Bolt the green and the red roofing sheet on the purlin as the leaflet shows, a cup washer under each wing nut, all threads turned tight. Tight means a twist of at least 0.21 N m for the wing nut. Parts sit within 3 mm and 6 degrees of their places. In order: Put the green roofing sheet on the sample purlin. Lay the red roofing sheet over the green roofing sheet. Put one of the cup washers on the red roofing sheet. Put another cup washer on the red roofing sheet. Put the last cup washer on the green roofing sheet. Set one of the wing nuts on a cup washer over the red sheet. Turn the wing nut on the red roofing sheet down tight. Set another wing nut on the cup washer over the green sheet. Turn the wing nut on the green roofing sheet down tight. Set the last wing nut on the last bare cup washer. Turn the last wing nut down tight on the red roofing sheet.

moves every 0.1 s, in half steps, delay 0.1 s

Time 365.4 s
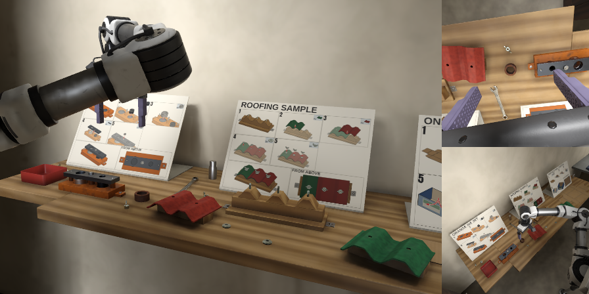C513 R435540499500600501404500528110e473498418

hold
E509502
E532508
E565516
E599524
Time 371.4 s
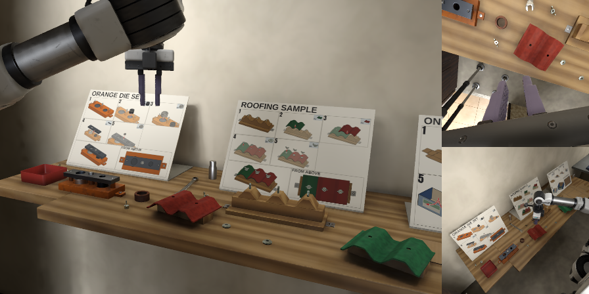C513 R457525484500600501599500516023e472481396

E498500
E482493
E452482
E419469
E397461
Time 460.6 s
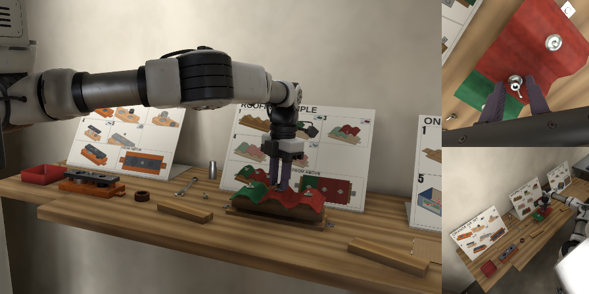C513 R538575487499600500553500415030e492505410

R492498497500498500500
R471496491502492499500
R458494497500488497500
R460496518500486500500
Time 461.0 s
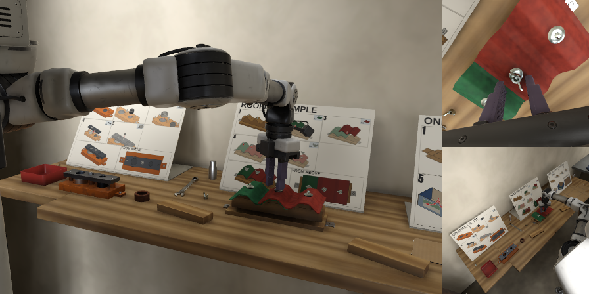C513 R533575486500600500557500418030e491504407

R477498541498486501500
R504500547500486500500
R527500540500484500500
R544500526501484502500
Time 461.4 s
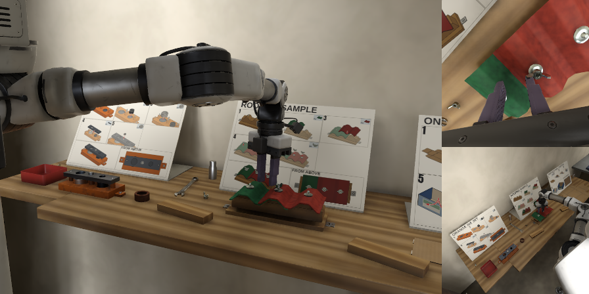C513 R533574494500600499566499425030e492505414

R546502508503484500500
R537502476502486499500
R519500455500486497500
R495498449499486498500
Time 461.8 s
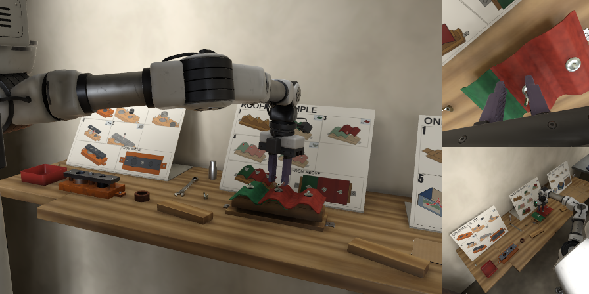C513 R540575490500600500574500433030e492506414

R470500460500486500500
R452500475500486500500
R452500497500484500500
R466500525500484503500
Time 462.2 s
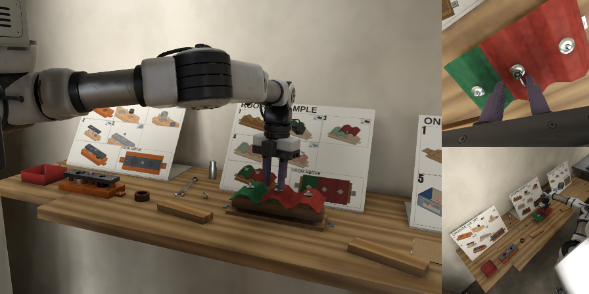C513 R532575486501600500580499441031e491504405

R484500543500486503500
R504500550501486502500
R524502548503484500500
R542504521500484500500
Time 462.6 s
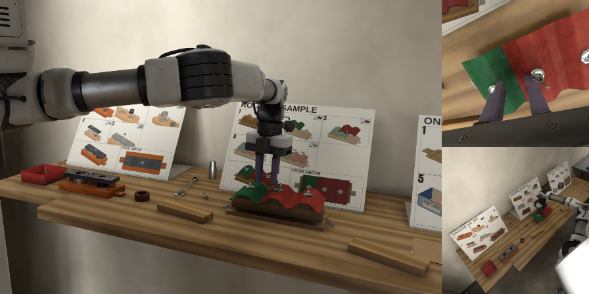C513 R532575494500600500586500449030e492506414

R544502493500484500500
R531498465502486499500
R511498451502486499500
R490500445500486500500
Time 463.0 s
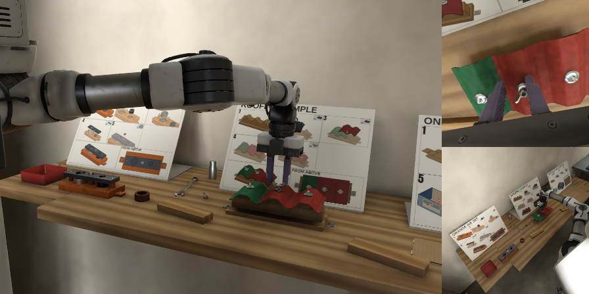C513 R538575490500600500591500459030e492507412

R472500453499486498500
R456500477499486498500
R453500507500486500500
R471500533500484503500
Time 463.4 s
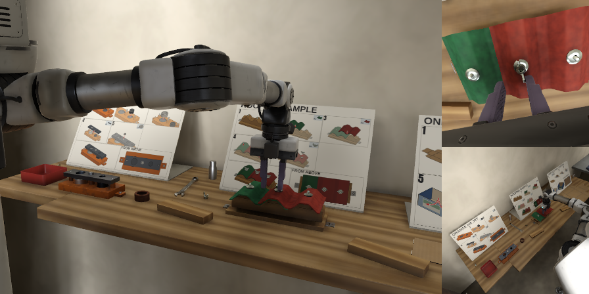C513 R531575484501600500595499469031e491505403

R492500546500484503500
R512502553500486500500
R525502544502486499500
R543502513500484500500
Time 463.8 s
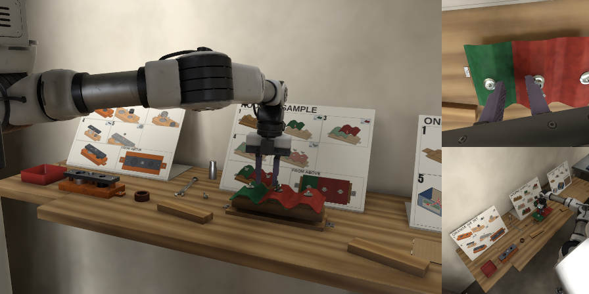C513 R532575494500600500598500479030e492506413

R547500483500484500500
R530500461502486499500
R504500449502486499500
R484500445500486500500
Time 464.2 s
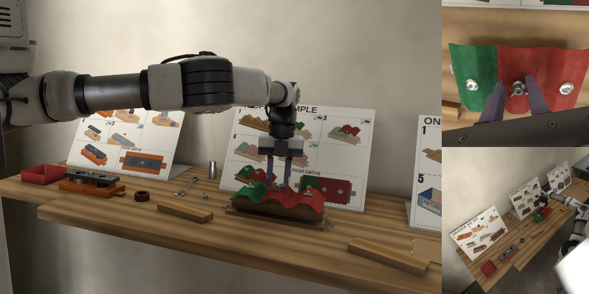C513 R538575486500600500600500492031e492507409

R470500457498486501500
R457500487500486500500
R456500517500484500500
R471500536498484501500
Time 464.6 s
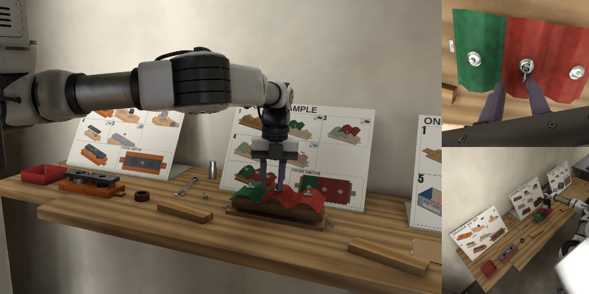C513 R531575483501600500600499501031e491506402

R494500548500486503500
R515500548501486502500
R530500535500484500500
R544500505502484499500
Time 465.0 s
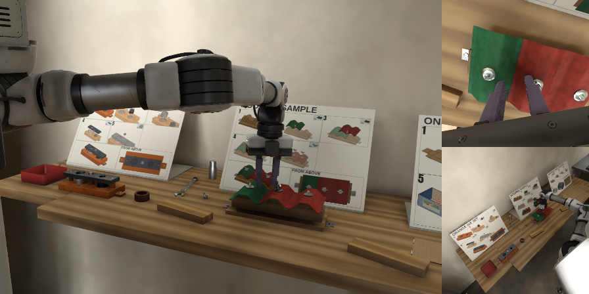C513 R532575492500600499599500512030e492507411

R543500476502486499500
R530500455500486500500
R509500450500486500500
R485500452500486500500
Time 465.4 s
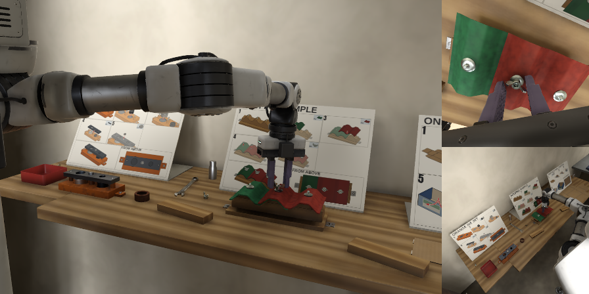C513 R538575484500600500597500522031e492508407

R464500470500486500500
R457500500500486500500
R461500526500486500500
R470500542498484501500
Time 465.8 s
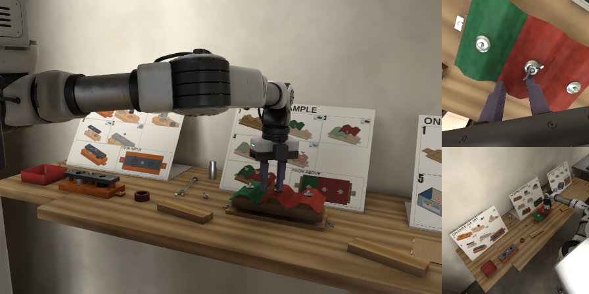C513 R531575483501600500594500533031e491507402

R488500547498484501500
R518500545500484500500
R541502526502486499500
R542502493503486500500
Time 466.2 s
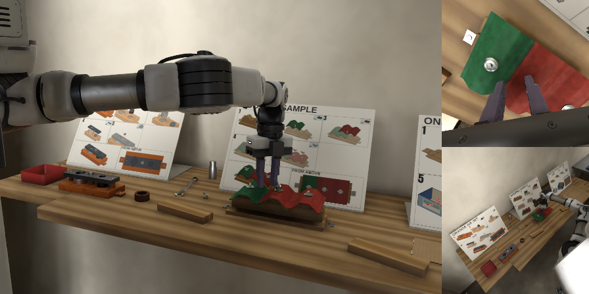C513 R533575491500600500591500543030e492508410

R533502471500488500500
R523500478500492500500
R516500494
hold
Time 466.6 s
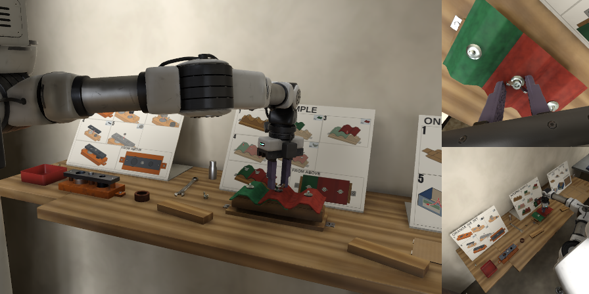C513 R539576487500600500588500548030e492509409

hold
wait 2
R500500500500500500470
hold
hold
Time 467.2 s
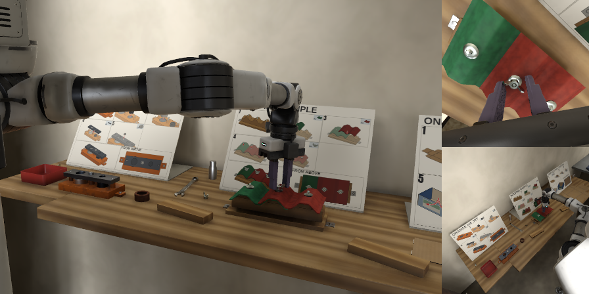C513 R539576487500600500588500548030e492509410

hold
hold
hold
R503500500500516500500
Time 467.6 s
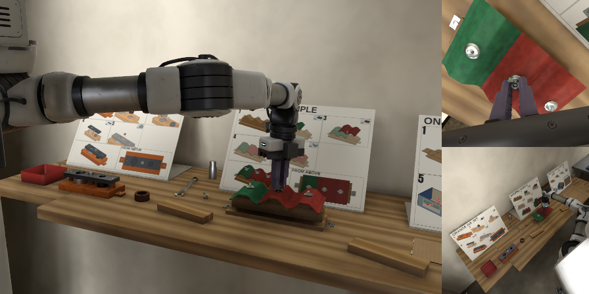C513 R538576487500600500588500548012e492509410

R503500500499552498500
R503500500499578498500
R503500500499584498500
R504500502499578498500
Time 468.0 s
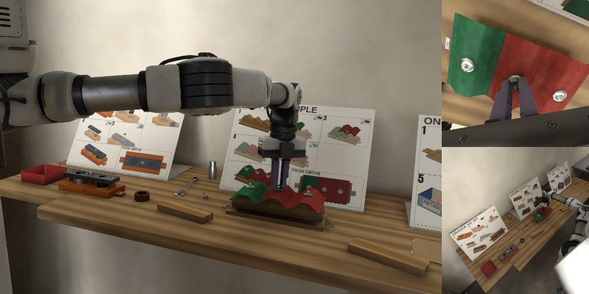C513 R538576487499600500600501497011e492508410

R504500502499566498500
R504500502500558497500
R504500502500556497500
R504500502502550499500
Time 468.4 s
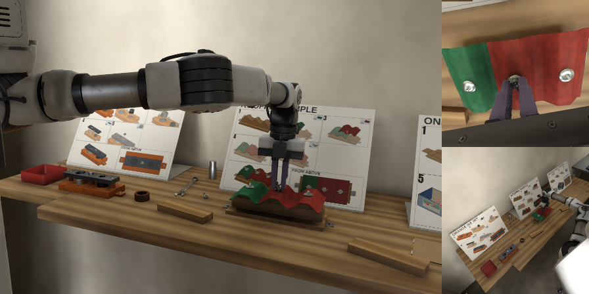C513 R538576487500600500592500462012e492507410

R504500502500536500500
R504500502500526500500
R504500502500520497500
R504500502500520497500
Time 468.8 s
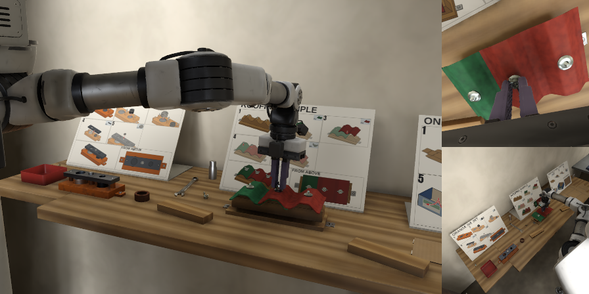C513 R538576487499600500583500444012e492506410

R500500500500496500500
hold
hold
hold
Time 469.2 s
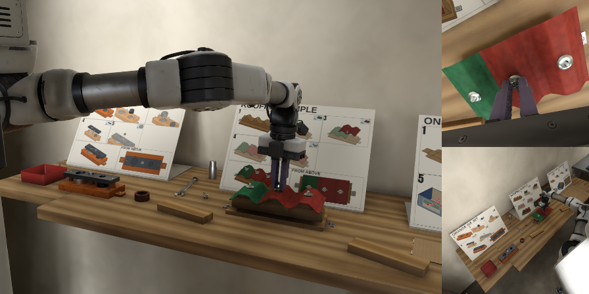C513 R538576487499600500584500446011e492506410

hold
R500500500500500500519
hold
hold
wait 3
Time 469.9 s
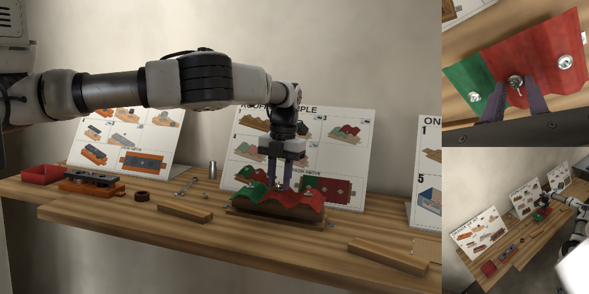C513 R538576487500600500584500446030e492506410

R500492500
R500468500
R491448505
R463448519500502500500
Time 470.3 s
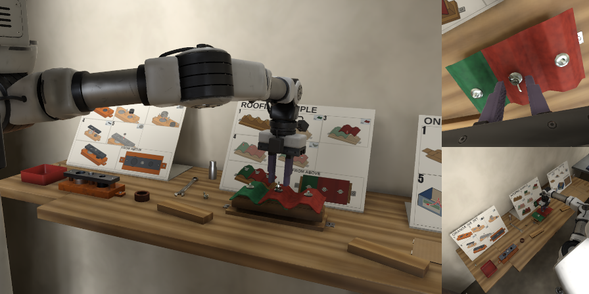C513 R538570488500600500584500446030e492503410

R434464534
R415480542498502501500
R407490546498504501500
R403496547
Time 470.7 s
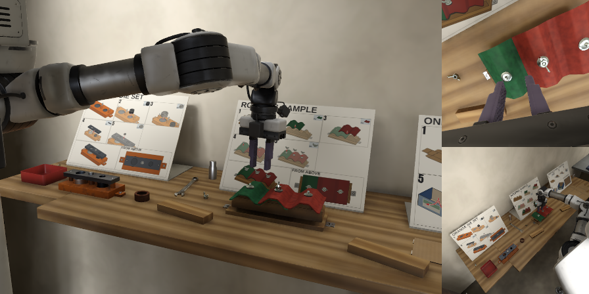C513 R521564496499600499583500444030e491498411

R403498547501502502500
R403498547501502502500
R403498547500504500500
R403496547
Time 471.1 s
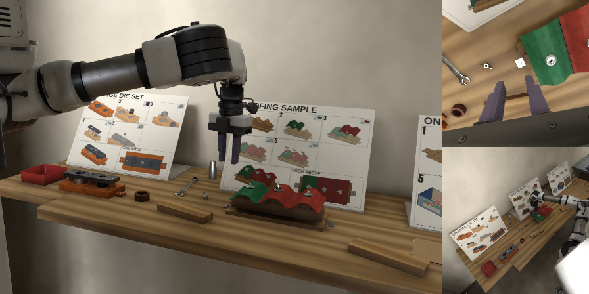C513 R501564506499600500582500442030e490495417

R404496548500502500500
R404496548
R403498547500502503500
R405498546498504501500
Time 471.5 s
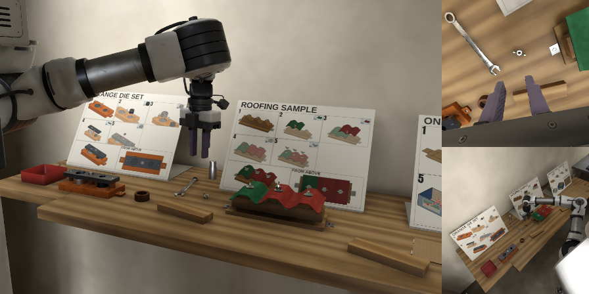C513 R480563516499600500581500441030e489492427

R406496547500504500500
R403496547
R403498547501502502500
R404498548500502500500
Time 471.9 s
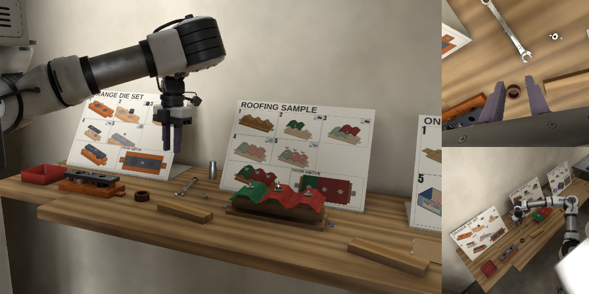C513 R457563528499600500579501439030e486490441

R406498547500504500500
R406500547
R406500547500502500500
R404500548500502500500
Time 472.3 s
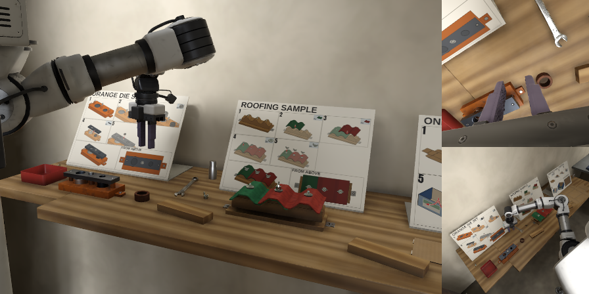C513 R440562537499600500578500438030e480489457

R404500548500504500500
R403502547
R403502547
R404502548501502502500
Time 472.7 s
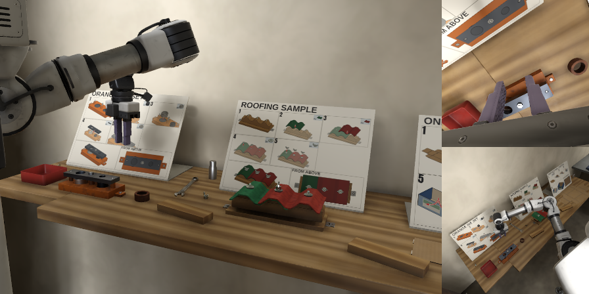C513 R416563548499600499577500436030e470490473

R404500548501504502500e441514570
R404500548e437516568
R404502548500502500500
R404502548502502499500
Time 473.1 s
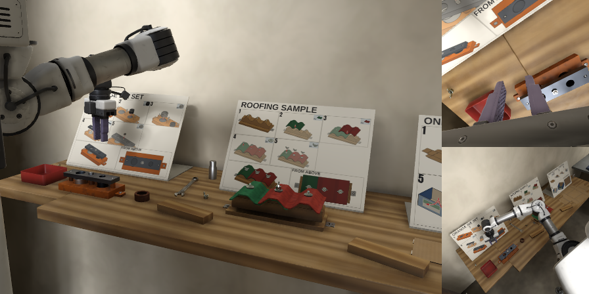C513 R398563557499600499576500435030e456493488

R403502547502504499500
R404500548
R404502548
R404504548501502502500
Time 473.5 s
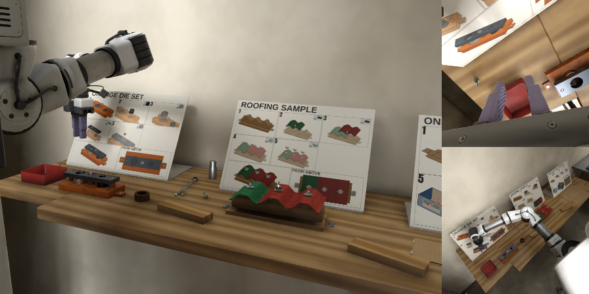C513 R378563567499600499574500433030e438496500

R406512547500504500500
R412528545502504499500
R424550537
R453576522501502502500
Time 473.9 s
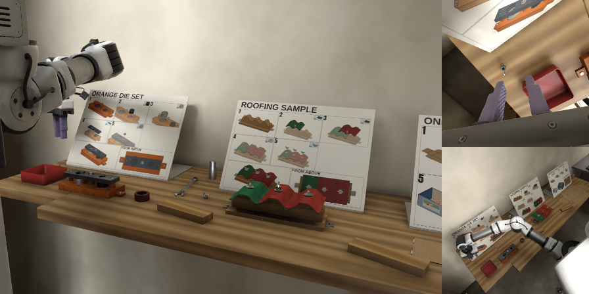C513 R359569576500600499573500431030e417503507

R478588511501504502500
R495582504
R498560501
R503532500
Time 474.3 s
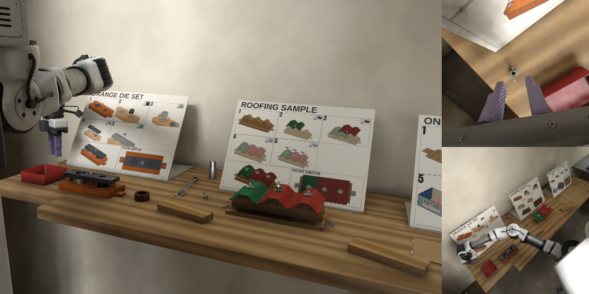C513 R356585578499600499572500430030e414512509

hold
hold
hold
R498500501
R498504501500504500500
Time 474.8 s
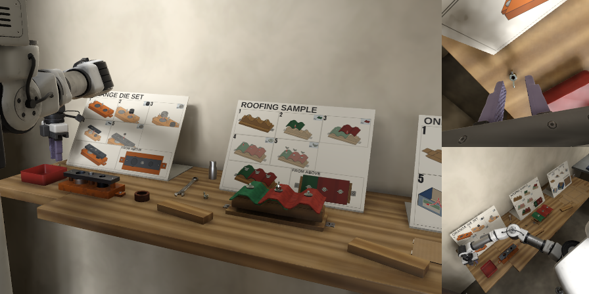C513 R357586578499600500572500430030e414512509

R497510500500506500500
R498512501502506499500
R497510503502506499500
R497510503500506500500
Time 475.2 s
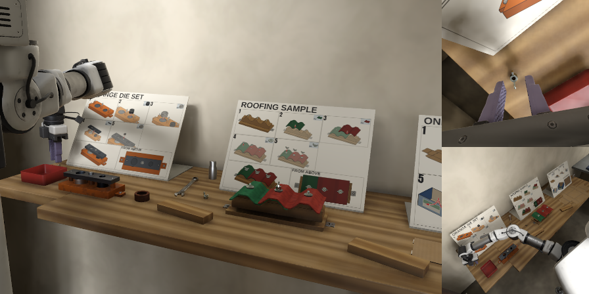C513 R356588578500600500568500427030e413513509

R497510500500506500500
R497510500502506499500
R498510501502506499500
R498510501
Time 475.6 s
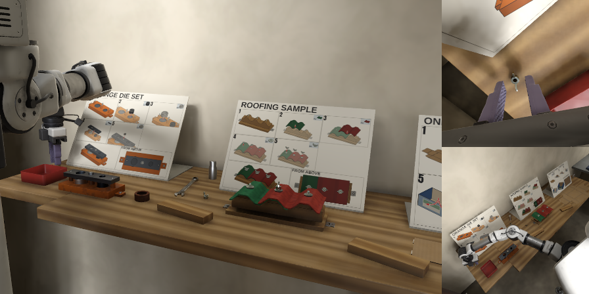C513 R356591578500600501565501424030e412514509

R500512500
R500512500
R500512500
R500510500
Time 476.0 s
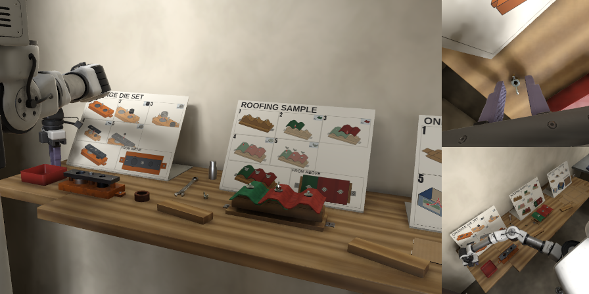C513 R356593578500600501565500424030e412515509

R500510500
R500510500
R500512500
R500510500
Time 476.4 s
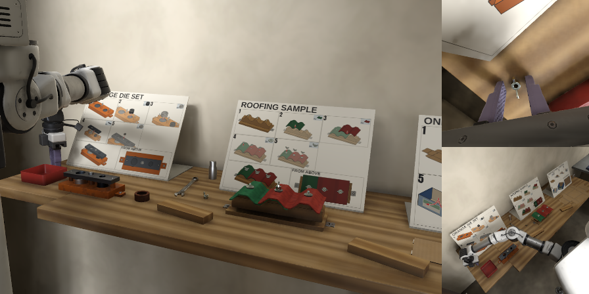C513 R356595578500600501565501424030e412516509

R500500500
hold
hold
hold
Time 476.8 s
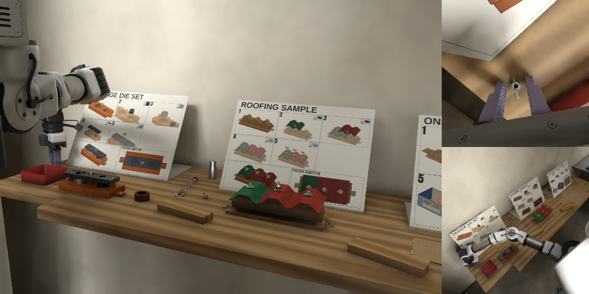C513 R356595578500600501565500424030e412516509

hold
hold
R500500500500500500469
hold
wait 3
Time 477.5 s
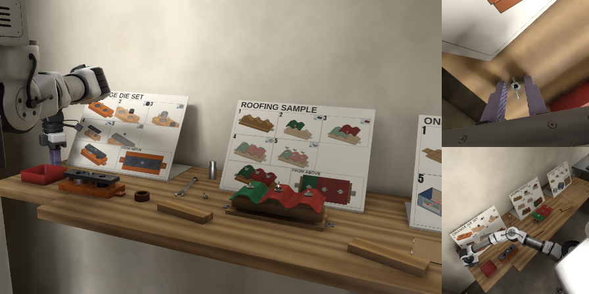C513 R356595578500600501565501424013e412516509

hold
hold
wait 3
R500474500
R500444500
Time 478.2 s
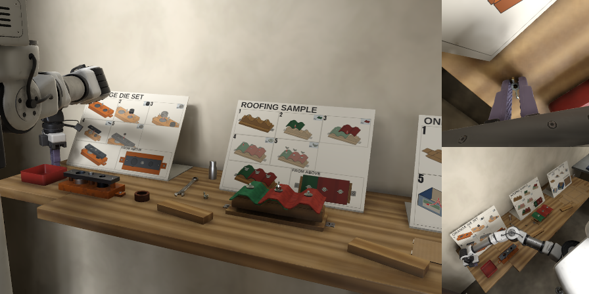C513 R355593578500600501565500424012e412515509

R500412500
R504400499
R521400490
R544414478
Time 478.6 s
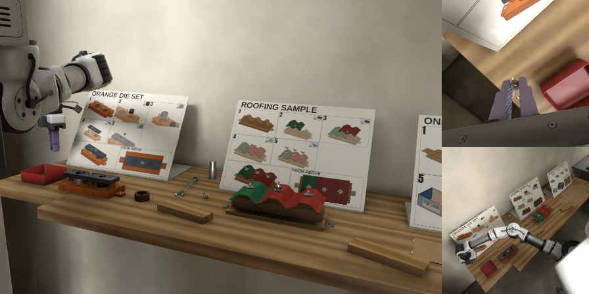C513 R357573577500600501565501424012e415505508

R569440464
R587466454497500500500
R597486450
R600496448
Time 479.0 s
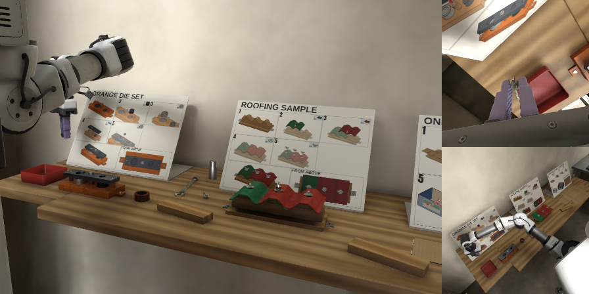C513 R374564569500600501565501424012e434496501

R600500448
R599498449
R599498449
R599498449
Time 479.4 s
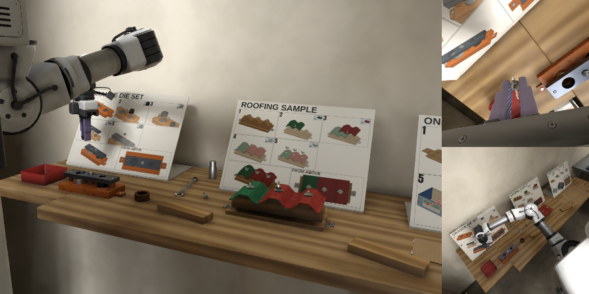C513 R395564558500600501565500424012e454492490

R599500449
R597498447
R596498449
R597498450
